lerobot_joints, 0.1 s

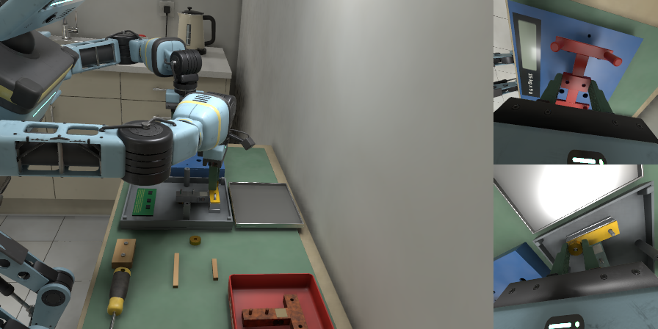R joints 118 3 -88 68 -93 90 79, 560 33 866, 0 1 -100, -23 -97 -1, 24. L joints 125 56 -89 112 -86 93 -35, 482 271 916, 1 0 -100, 100 -1 1, 50. Torso joints 357. Base. Camera 465 -927 1393, 16 89 -43, 99 -14 9
{"right_j1.pos": 117.9, "right_j2.pos": 2.5, "right_j3.pos": -88.3, "right_j4.pos": 68.3, "right_j5.pos": -92.9, "right_j6.pos": 90.1, "right_j7.pos": 79.1, "right_grip.pos": 22, "left_j1.pos": 124.8, "left_j2.pos": 55.5, "left_j3.pos": -88.8, "left_j4.pos": 111.6, "left_j5.pos": -86.4, "left_j6.pos": 93.2, "left_j7.pos": -34.6, "left_grip.pos": 45, "t1.pos": 356.8, "forward.pos": 0.0, "left.pos": 0.0, "turn_left.pos": 0.0}

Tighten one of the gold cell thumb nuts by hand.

{"right_j1.pos": 117.6, "right_j2.pos": 2.5, "right_j3.pos": -87.6, "right_j4.pos": 68.1, "right_j5.pos": -93.2, "right_j6.pos": 90.6, "right_j7.pos": 108.8, "right_grip.pos": 0, "left_j1.pos": 124.8, "left_j2.pos": 55.5, "left_j3.pos": -88.8, "left_j4.pos": 111.6, "left_j5.pos": -86.3, "left_j6.pos": 93.3, "left_j7.pos": -34.5, "left_grip.pos": 36, "t1.pos": 356.9, "forward.pos": 0.1, "left.pos": 0.1, "turn_left.pos": 0.0}
